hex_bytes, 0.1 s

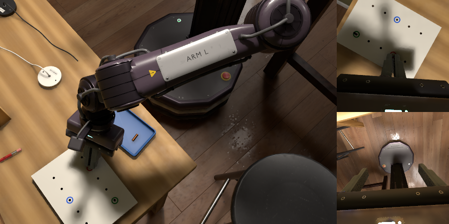R -65 481 658, 0 100 0, -57 0 82, 110. L -133 756 187, -18 89 -43, -91 2 42, 4. Camera 791, 5 92 38, 100 -6 0

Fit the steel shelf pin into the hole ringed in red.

8008008008008008000008028008008007DF801FFC
